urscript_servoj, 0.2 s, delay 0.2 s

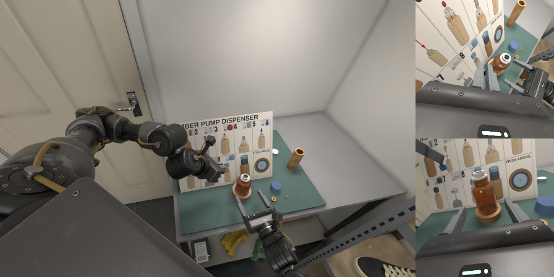R joints 28 17 -89 88 30 -8 -146, 476 88 81, 64 76 -12, 76 -65 0, 84. L joints 52 52 -75 136 -52 -62 -60, 470 215 187, 68 -23 -70, -32 -95 0, 7. Torso joints 841. Base. Head 33 46. Camera 117 45 738, 58 38 -72, 55 -84 0
servoj([0.4904, 0.2982, -1.5582, 1.5372, 0.5267, -0.1431, -2.5527]) # right
rq_move(61) # right
servoj([0.9105, 0.9152, -1.3043, 2.3745, -0.9054, -1.0829, -1.0423]) # left
rq_move(240) # left
set_torso([0.841])
set_base([0.000, 0.000, 0.0000])
set_head([0.5782, 0.8008])

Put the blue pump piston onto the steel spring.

servoj([0.4908, 0.2981, -1.5586, 1.5388, 0.5263, -0.1448, -2.5538]) # right
servoj([1.2267, 0.5774, -1.6010, 2.2309, -1.2378, -1.1174, -0.4568]) # left
rq_move(255) # left
set_base([0.000, 0.000, -0.0001])
